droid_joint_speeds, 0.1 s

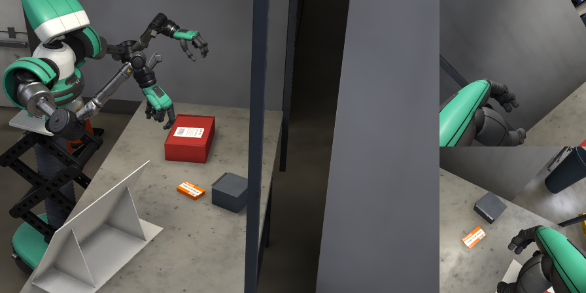R joints 84 40 -35 83 52 -115 34, 570 -295 1108, -25 7 -97, 94 -23 -26, 56, tips 15 11 124, 24 82 125, 7 82 125, -10 40 66, -22 39 59. L joints 46 53 -10 122 47 -71 26, 568 255 1117, 50 -9 -86, -85 15 -50, 36, tips 15 -22 124, 24 -72 125, 6 -72 125, -10 -40 66, -21 -39 60. Torso joints 226. Base. Camera 1164 -1959 2071, -19 83 -52, 97 22 0

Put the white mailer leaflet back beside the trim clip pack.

[0.00, -0.01, -0.01, -0.02, -0.01, 0.01, -0.01, 0.42, 0.000, 0.000, 0.000, 0.000, 0.000, 0.000, 0.000, 0.000, 0.000, 0.000, 0.000, 0.000, 0.000, 0.000, 0.000, 0.01, -0.01, -0.01, -0.02, -0.01, 0.00, -0.01, 0.62, 0.000, 0.000, 0.000, 0.000, 0.000, 0.000, 0.000, 0.000, 0.000, 0.000, 0.000, 0.000, 0.000, 0.000, 0.000, 0.000, -0.013, -0.244, -0.06]
